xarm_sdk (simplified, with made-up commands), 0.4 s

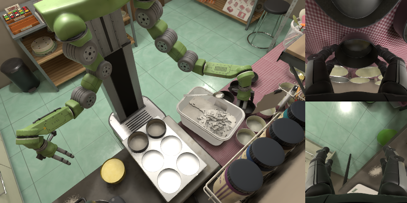R 217 -576 97, 0 0 -100, 81 59 0, 126, tips 18 -74 147, 18 74 147, -18 74 147, -18 -74 147. L 652 418 39, 30 8 -95, -25 97 0, 89, tips 19 53 147, 18 -51 147, -18 -54 147, -18 56 146. Base. Camera 838 -344 1032, -48 31 -82, 63 77 -8
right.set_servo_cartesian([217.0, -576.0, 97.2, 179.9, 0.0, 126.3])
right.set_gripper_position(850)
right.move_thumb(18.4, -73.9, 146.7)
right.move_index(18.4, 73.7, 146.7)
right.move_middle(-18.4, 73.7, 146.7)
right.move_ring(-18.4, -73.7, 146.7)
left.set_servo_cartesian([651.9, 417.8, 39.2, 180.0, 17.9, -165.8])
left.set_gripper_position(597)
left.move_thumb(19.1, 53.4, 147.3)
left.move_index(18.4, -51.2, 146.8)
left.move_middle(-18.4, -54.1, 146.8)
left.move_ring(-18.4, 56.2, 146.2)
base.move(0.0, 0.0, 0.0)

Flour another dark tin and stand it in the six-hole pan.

right.set_servo_cartesian([217.2, -575.9, 97.3, 179.9, 0.0, 126.3])
right.move_index(18.4, 73.6, 146.7)
right.move_middle(-18.4, 73.6, 146.7)
right.move_ring(-18.4, -73.6, 146.7)
left.set_servo_cartesian([652.0, 417.0, 41.4, 180.0, 17.9, -165.8])
left.set_gripper_position(497)
left.move_thumb(18.9, 41.7, 147.4)
left.move_index(18.4, -28.2, 145.8)
left.move_middle(-18.4, -30.2, 146.8)
left.move_ring(-18.4, 27.1, 145.3)
base.move(0.0, 0.1, 0.0)
